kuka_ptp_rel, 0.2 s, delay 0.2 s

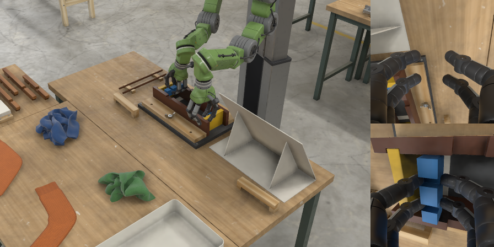R joints -43 -18 47 69 115 133 65, 373 -13 95, 10 -28 -95, -26 92 -30, 19, tips 19 -18 146, 18 18 146, -18 17 146, -18 -18 146. L joints 30 -14 72 54 121 146 -82, 444 406 220, 0 0 -100, 99 11 0, 30, tips 19 23 146, 18 -23 146, -18 -23 147, -18 23 146. Torso joints 828. Base. Camera 1127 1676 1273, -35 -72 -60, -90 43 1

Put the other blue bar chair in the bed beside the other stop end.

R: PTP_REL {A1 0.00, A2 1.45, A3 -3.46, A4 -0.61, A5 2.84, A6 -4.31, A7 2.99}
R: GRIP(4.6)
